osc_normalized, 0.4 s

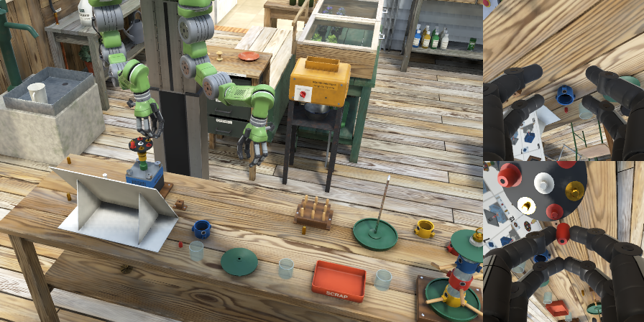R 429 142 297, 4 19 -98, -97 25 1, 10, tips 18 -13 146, 18 13 146, -18 7 143, -18 -6 143. L 400 521 240, 17 -12 -98, 58 81 0, 44, tips 18 30 146, 18 -30 147, -18 -29 146, -18 30 147. Base. Camera 1809 887 1270, -78 -22 -58, -28 96 1

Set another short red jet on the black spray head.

[0.049, -0.037, -0.050, 0.002, -0.002, 0.003, 1.00, 0.000, 0.000, 0.000, 0.000, 0.000, 0.000, 0.000, 0.000, 0.000, 0.000, 0.000, 0.000, 0.000, 0.001, -0.002, 0.000, 0.000, 0.000, 0.30, 0.000, 0.000, 0.000, 0.000, 0.000, 0.000, 0.000, 0.000, 0.000, 0.000, 0.000, 0.000, 0.000, 0.000, 0.000]
